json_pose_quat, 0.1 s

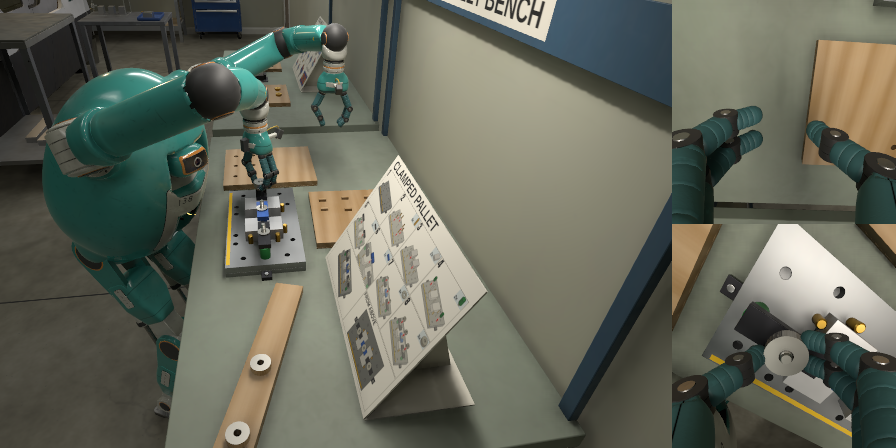R 303 71 90, 0 1 -100, 90 -43 0, 27, tips 0 -22 145, 12 21 146, -12 22 146. L 418 345 176, -1 0 -100, -90 -44 1, 36, tips 0 28 146, 12 -26 146, -12 -26 147. Base. Camera 769 -869 663, -21 80 -56, 96 28 3
{"right": {"position": [0.303, 0.071, 0.090], "rotation": [0.002, -0.844, -0.536, -0.003], "gripper": 0.027, "thumb": [0.000, -0.022, 0.145], "index": [0.012, 0.021, 0.146], "middle": [-0.012, 0.022, 0.146]}, "left": {"position": [0.418, 0.345, 0.176], "rotation": [0.003, 0.850, -0.527, -0.004], "gripper": 0.036, "thumb": [0.000, 0.028, 0.146], "index": [0.012, -0.026, 0.146], "middle": [-0.012, -0.026, 0.147]}, "base": [0.000, 0.000, 0.000]}

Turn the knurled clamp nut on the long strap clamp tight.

{"right": {"position": [0.302, 0.071, 0.091], "rotation": [0.002, -0.825, -0.565, -0.003], "gripper": 0.013, "thumb": [0.000, -0.020, 0.144], "index": [0.012, 0.020, 0.146], "middle": [-0.012, 0.020, 0.146]}, "left": {"gripper": 0.037}}
